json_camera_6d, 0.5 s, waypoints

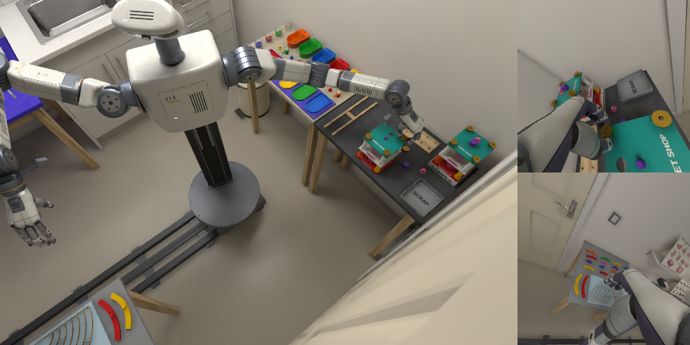R -621 149 949, 6 47 88, 30 83 -46, 96, tips 15 -12 123, 21 106 124, 4 106 125, -13 107 122, -28 104 102. L 592 -139 1296, 6 46 89, -82 -48 30, 18, tips 15 -30 125, 24 -64 126, 7 -61 125, -10 -40 60, -21 -40 54. Base. Camera 1276, -6 -47 -88
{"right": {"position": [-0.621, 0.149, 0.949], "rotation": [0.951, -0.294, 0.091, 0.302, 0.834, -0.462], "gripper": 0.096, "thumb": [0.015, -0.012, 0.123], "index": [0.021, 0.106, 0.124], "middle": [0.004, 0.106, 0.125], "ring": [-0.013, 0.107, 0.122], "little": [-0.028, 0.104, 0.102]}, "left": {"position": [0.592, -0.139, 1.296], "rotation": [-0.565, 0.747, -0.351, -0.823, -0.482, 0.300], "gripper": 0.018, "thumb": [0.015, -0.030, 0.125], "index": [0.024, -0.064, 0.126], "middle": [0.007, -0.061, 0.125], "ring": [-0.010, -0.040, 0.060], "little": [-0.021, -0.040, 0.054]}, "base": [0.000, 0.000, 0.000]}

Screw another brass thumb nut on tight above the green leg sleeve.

{"right": {"position": [-0.620, 0.150, 0.950], "rotation": [0.951, -0.294, 0.092, 0.303, 0.834, -0.461], "gripper": 0.096, "thumb": [0.015, -0.012, 0.123], "index": [0.021, 0.106, 0.124], "middle": [0.004, 0.106, 0.125], "ring": [-0.013, 0.107, 0.122], "little": [-0.028, 0.104, 0.102]}, "left": {"position": [0.593, -0.139, 1.296], "rotation": [-0.939, 0.328, -0.109, -0.340, -0.823, 0.454], "gripper": 0.003, "thumb": [0.014, -0.042, 0.122], "index": [0.023, -0.058, 0.124], "middle": [0.006, -0.057, 0.124], "ring": [-0.010, -0.041, 0.057], "little": [-0.021, -0.041, 0.052]}, "base": [0.000, 0.000, 0.000]}
